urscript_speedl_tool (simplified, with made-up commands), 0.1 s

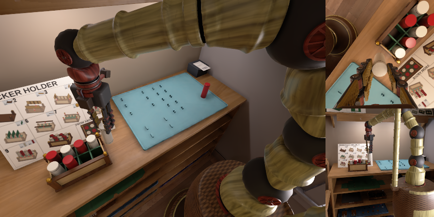R -182 444 336, 0 100 1, -98 0 22, 33. Base. Camera 1458, 5 72 69, 100 -7 0

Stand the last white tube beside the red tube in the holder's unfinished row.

speedl(in_tool([0.191, 0.149, -0.002, 0.00, 0.00, 0.00]), a=5)
rq_move(254)
set_base([0.000, 0.000, 0.00])
